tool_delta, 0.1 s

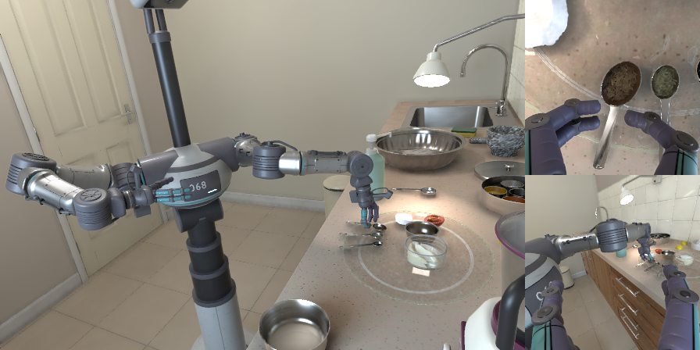R -217 277 703, 81 7 58, 58 4 -81, 83, tips 0 -50 96, 8 49 97, -8 49 97. L 229 492 818, 16 98 -11, -55 0 -84, 18, tips 0 15 84, 8 -14 84, -8 -14 84. Camera 509, -4 36 93, 99 12 0

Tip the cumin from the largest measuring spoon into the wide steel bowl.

R500500500 L499500501500500500499t500500500i500501500m500501500
